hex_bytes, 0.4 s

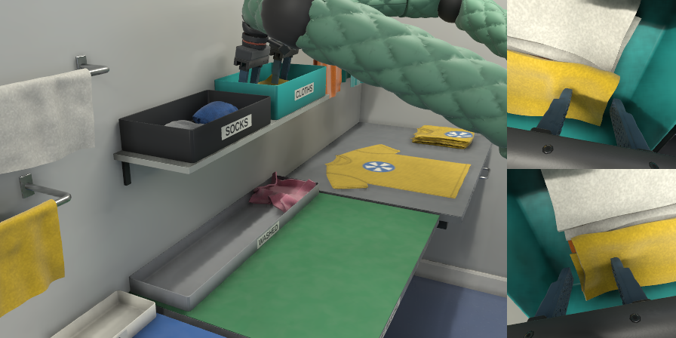R 76 289 1590, -15 98 9, -49 1 -87, 50. L -20 289 1414, -15 98 9, -48 0 -88, 50. Base. Camera 684, 0 34 94, 100 1 0

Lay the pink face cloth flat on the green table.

83D7F35E38008008008BD8458095DD8008008008B2800800800
